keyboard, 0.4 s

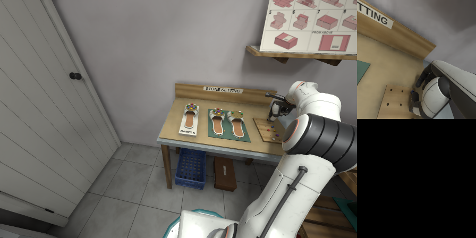R 610 506 613, 0 100 0, 55 0 83, 7, tips 24 46 155, 25 87 157, 9 62 105, -14 57 93, -30 56 84. Base. Camera 1364, 0 64 77, 100 0 0

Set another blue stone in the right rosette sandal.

> a3 f13 w2 x7 thumb 0 6 0 index 1 -9 0
